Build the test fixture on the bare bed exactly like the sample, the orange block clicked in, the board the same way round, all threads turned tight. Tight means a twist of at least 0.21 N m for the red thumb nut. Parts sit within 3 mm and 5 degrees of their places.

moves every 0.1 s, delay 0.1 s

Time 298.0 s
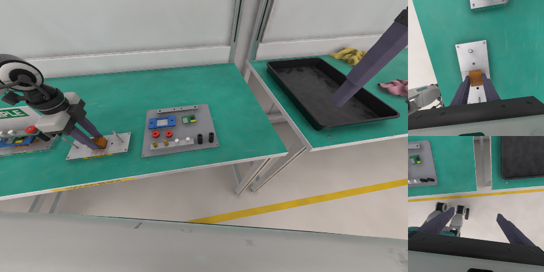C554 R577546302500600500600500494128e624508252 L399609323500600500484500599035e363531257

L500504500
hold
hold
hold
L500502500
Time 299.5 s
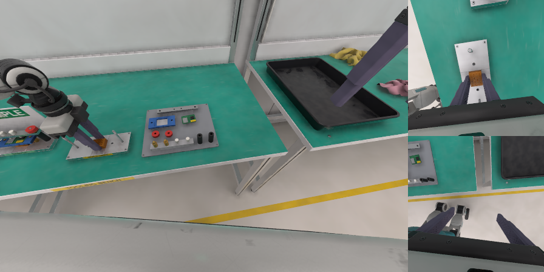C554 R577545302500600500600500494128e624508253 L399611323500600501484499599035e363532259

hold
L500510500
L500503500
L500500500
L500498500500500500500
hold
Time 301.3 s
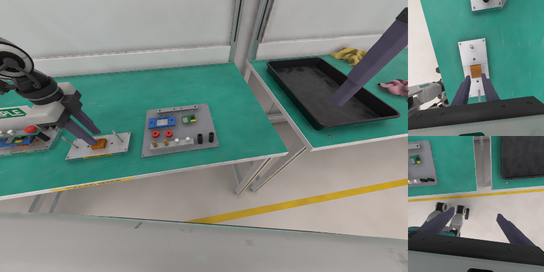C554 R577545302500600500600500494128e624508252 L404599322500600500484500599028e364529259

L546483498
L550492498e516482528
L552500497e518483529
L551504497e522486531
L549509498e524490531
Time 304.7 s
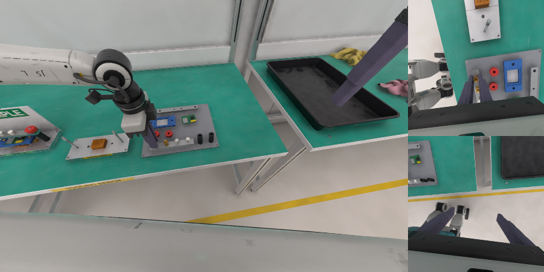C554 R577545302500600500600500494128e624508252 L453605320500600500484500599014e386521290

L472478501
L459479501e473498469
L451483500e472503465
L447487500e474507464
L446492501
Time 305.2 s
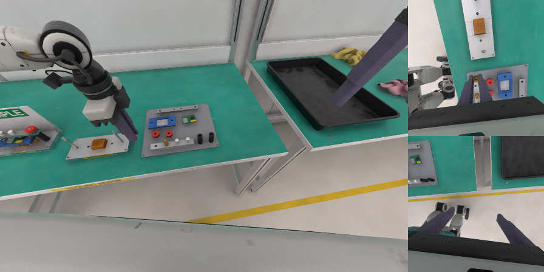C554 R577545302500600500600500494128e624508252 L436595320501600500484500599014e374520277

L445495501
L445499501
L445504501
L447511500
L451518501
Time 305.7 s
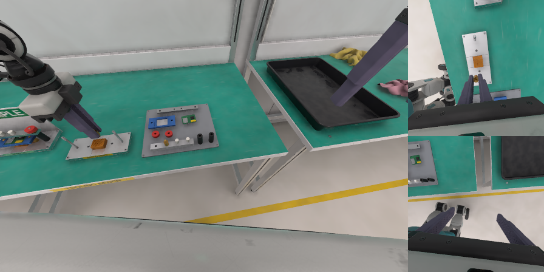C554 R577545302500600500600500494128e624508252 L407593321501600500484500599014e364528259

L463525501
L477528500
L489523500
L496516501
L500508500
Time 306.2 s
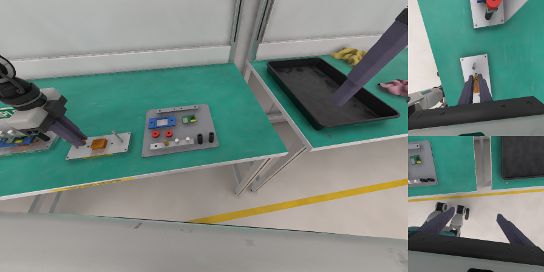C554 R577545302500600500600500494128e624508252 L389605321500600500484500599014e361534251

hold
hold
hold
L500501501
L500502501
L501503500
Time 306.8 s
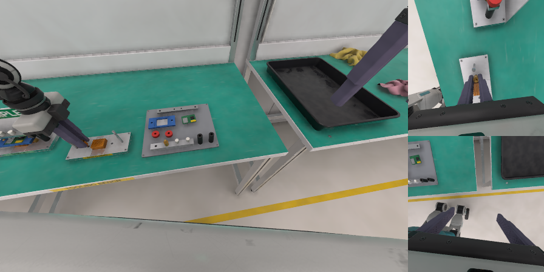C554 R577545302500600500600500494128e624508252 L389607321500600500484500599014e361534251

L500504500
L500505500
L500505500
L500505500
L500504500
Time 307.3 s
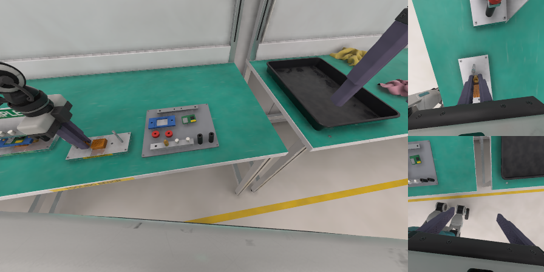C554 R577545302500600500600500494128e624508252 L389610321500600500484500599014e361534252

L500503500
hold
L500501500
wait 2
L500501500500500500510
hold
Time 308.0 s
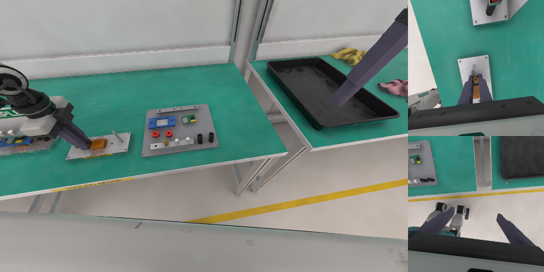C554 R577545302500600500600500494128e624508252 L389611321500600500484500599014e361534252

hold
hold
L501495500
L501486500
L505475500500500500504
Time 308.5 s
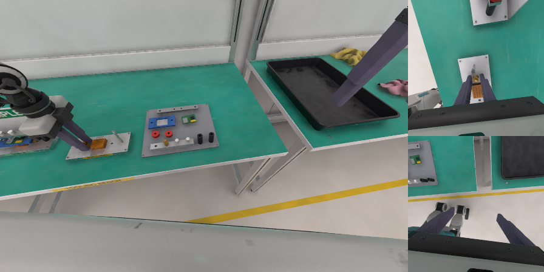C554 R577545302500600500600500494128e624508252 L389610321500600500484500599024e361534252

L511464500
L521459501e503488508
L531462501e505485515
L540469500e508483521
L547477500e510481524
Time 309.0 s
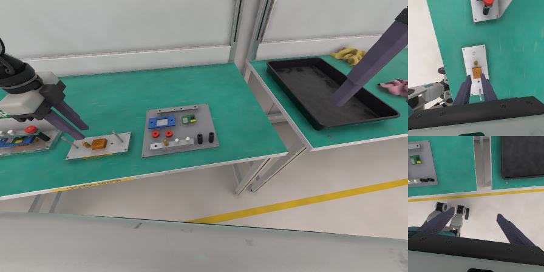C554 R577545302500600500600500494128e624508252 L400591321500600500484500599028e362530255

L551484501e513480527
L552490501e516481529
L553496501e519482531
L554501501e522483532
L553505501e524486532
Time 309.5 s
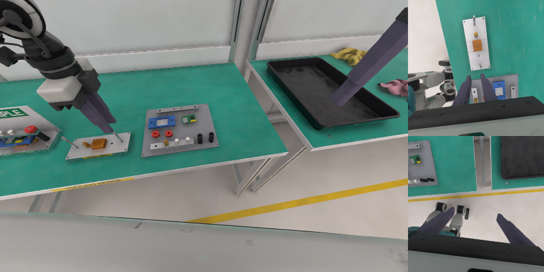C554 R577545302500600500600500494128e624508252 L428584321499600500484500599028e370519270

L552509500e527489532
L551514501e530492532
L549519501e532495531
L542522501
L531525501
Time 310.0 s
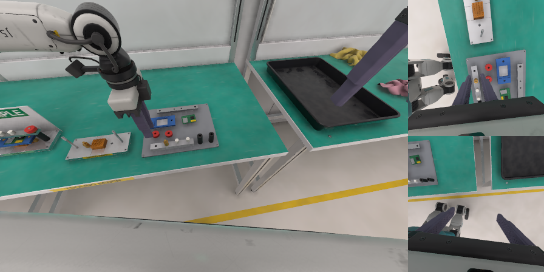C554 R577545302500600500600500494128e624508252 L456591321499600500484500599028e387513289

L519523501
L508518500
L502511500
L500505500
hold
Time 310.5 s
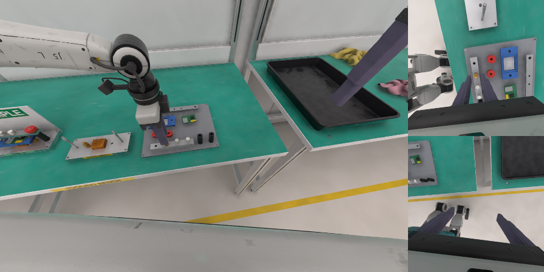C554 R577545302500600500600500494128e624508252 L463601322500600500484500599028e395516296

hold
L500506500
L500513500
L500516500
L500514500
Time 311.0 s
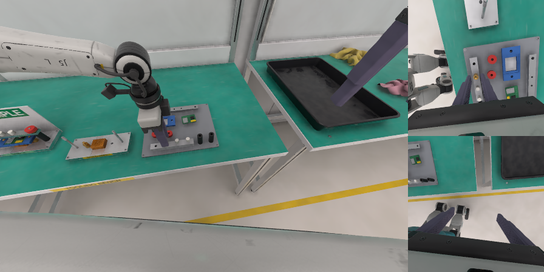C554 R577545302500600500600500494128e624508252 L463605322500600500484500599028e395518296

L500510500
L500506500500500500472
L500503500
L500502500
hold
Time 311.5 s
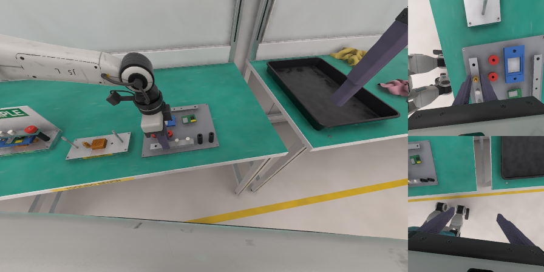C554 R577545302500600500600500494128e624508252 L463609322500600500484500599022e395520297

hold
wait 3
L500497500
L500494500
L500492500
L499489500
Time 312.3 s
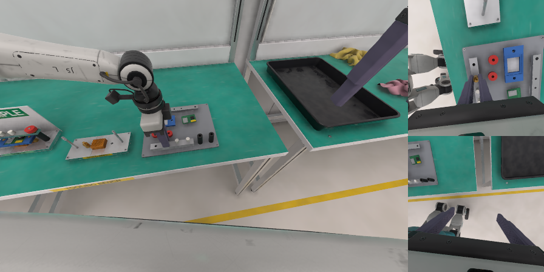C554 R577545302500600500600500494128e624508252 L463607322500600500484500599014e395520297

L496485500
L490480500
L479475501e483490484
L470471502e476489477
L463471502
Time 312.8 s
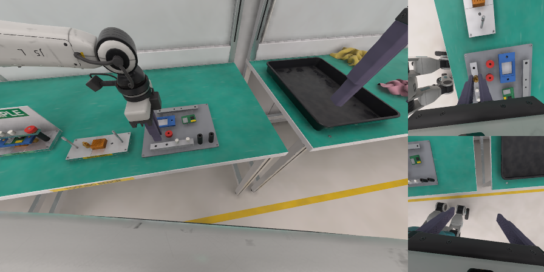C554 R577545302500600500600500494128e624508252 L456597322500600500484500599014e390516292

L459472502
L456476502
L454480502
L452487502
L452494503
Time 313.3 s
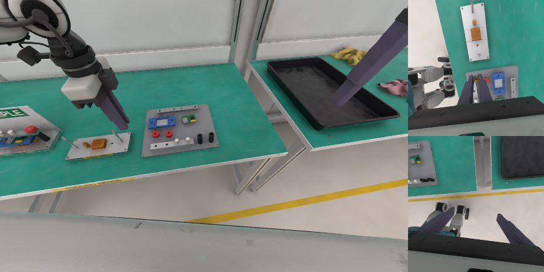C554 R577545302500600500600500494128e624508252 L433583323501600500484500599014e376517277

L454508503e483513476
L459521502e486514479
L469534502e489516484
L480540501e493513490
L489539501
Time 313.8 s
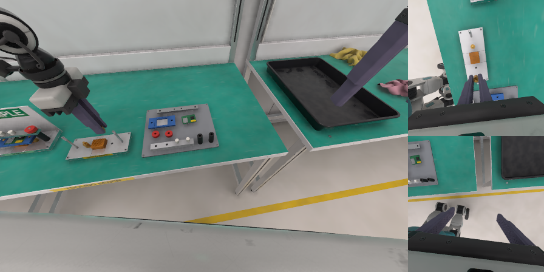C554 R577545302500600500600500494128e624508252 L412594324500600499484501599014e367525265

L495532500
L499523500
L500514500
L500507500
hold
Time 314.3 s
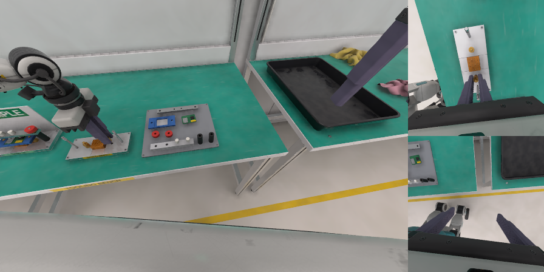C554 R577545302500600500600500494128e624508252 L410607324500600500484500599014e366528265

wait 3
L500501500
L500503500
L500504500
L500505500
L500505500
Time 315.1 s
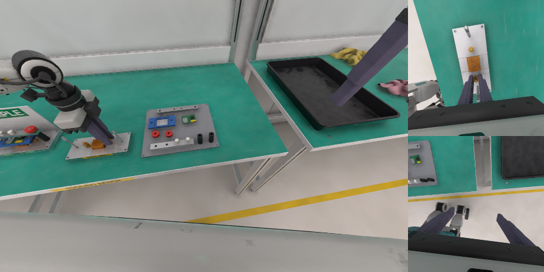C554 R577545302500600500600500494128e624508252 L410608324500600500484500599014e366529265

L500505500
L500505500
L500504500
hold
hold
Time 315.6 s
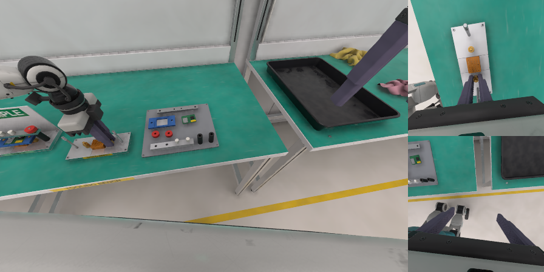C554 R577545302500600500600500494128e624508252 L410611324500600500484500599014e366529265

L500501500500500500510
hold
hold
hold
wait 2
L501495500
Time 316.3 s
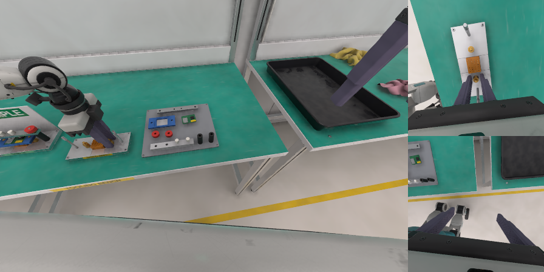C554 R577545302500600500600500494128e624508252 L410611324500600500484500599024e366529265

L501488500
L501477501
L503466503
L509459506500500500540
L517457510500500500540e509481513
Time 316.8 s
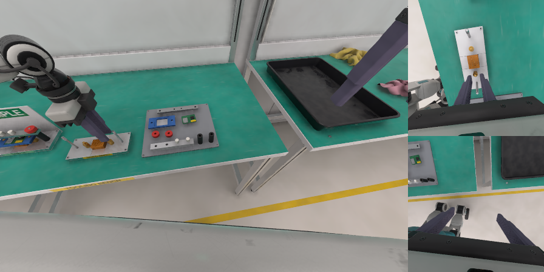C554 R577545302500600500600500494128e624508252 L411599325500600500484500599024e366528265

L525465515500500500540
L534477520500500500531
L540492524
L541505525
L540514525
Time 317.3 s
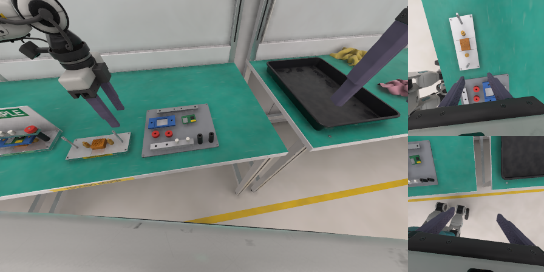C554 R577545302500600500600500494128e624508252 L428587335500600500484500599068e375518278

L539520524e531498532
L537525522
L533528520
L528529518
L522527514
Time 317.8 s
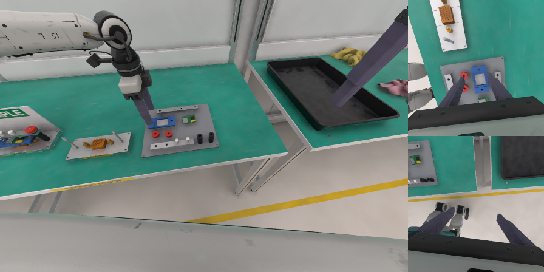C554 R577546302500600500600500494128e624508252 L448599347500600500484500599068e392519295

L514522509
L506516504
L502509501
L501504501
L500501500500500500500
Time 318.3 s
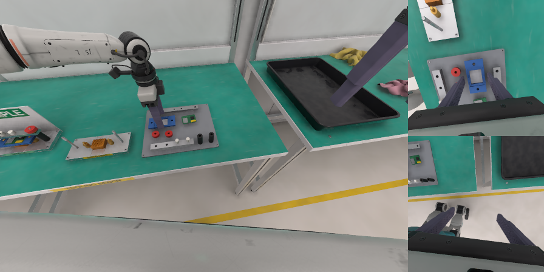C554 R577545302500600500600500494128e624508252 L453608350500600500484500599068e399524300

hold
hold
L500505500
L500510500
L500509500
L500505500500500500483
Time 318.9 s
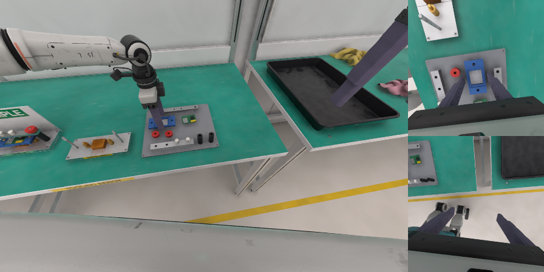C554 R577545302500600500600500494128e624508252 L453610350500600500484500599068e399525301

L500503500
hold
L500501500
hold
hold
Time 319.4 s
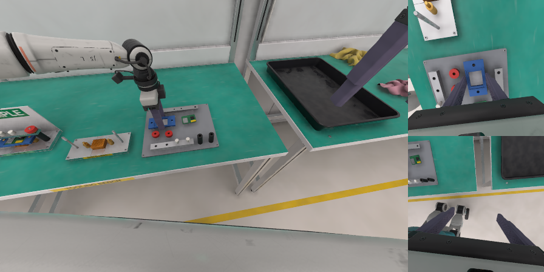C554 R577545302500600500600500494128e624508252 L453612350500600500484500599055e400525301

hold
L500500500500500500494
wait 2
L498493499
L495484497
L486475493
L476471487e478485482
L467472483e471485475
